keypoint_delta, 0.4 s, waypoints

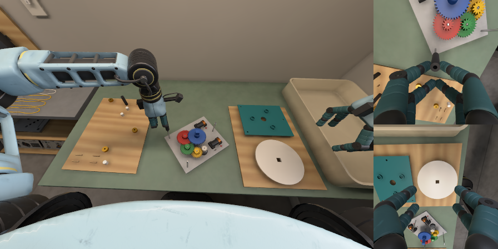R 424 312 170, 0 100 0, -4 0 -100, 64, tips 19 -40 131, 19 40 131, -19 40 131, -19 -40 131. L -101 394 270, 1 100 0, 18 0 -98, 10, tips 19 12 131, 19 -14 131, -19 -6 130, -19 6 130. Base. Camera 1350, 0 84 55, 100 0 0

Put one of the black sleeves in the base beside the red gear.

R499500499501499497501500506t500501500i500500500m500500500r500500500 L500527499498499511501499491t500493497i500511495m500507497r500492496 B500500500
